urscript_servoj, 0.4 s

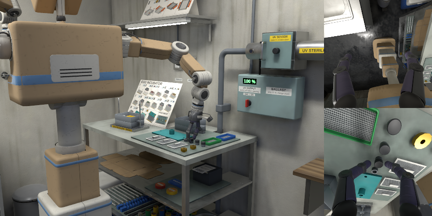R joints 111 100 107 84 62 5 -23, -134 -568 34, 18 6 -98, -32 95 0, 32, tips 0 -25 146, 0 24 147. L joints 142 1 -129 82 -61 55 -103, 430 124 398, 0 0 -100, -1 -100 0, 126, tips 0 75 146, 0 -74 147. Torso joints 636. Base. Camera -1263 429 458, 80 -58 -18, -59 -81 -1
servoj([1.9396, 1.7473, 1.8761, 1.4600, 1.0895, 0.0797, -0.3986]) # right
rq_move(190) # right
set_thumb([0.000, -0.025, 0.146]) # right
set_index([0.000, 0.024, 0.147]) # right
servoj([2.4708, 0.0173, -2.2531, 1.4241, -1.0601, 0.9589, -1.8019]) # left
rq_move(0) # left
set_thumb([0.000, 0.075, 0.146]) # left
set_index([0.000, -0.074, 0.147]) # left
set_torso([0.636])
set_base([0.000, 0.000, 0.0000])

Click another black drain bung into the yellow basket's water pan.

rq_move(215) # right
set_thumb([0.000, -0.018, 0.146]) # right
set_index([0.000, 0.016, 0.147]) # right
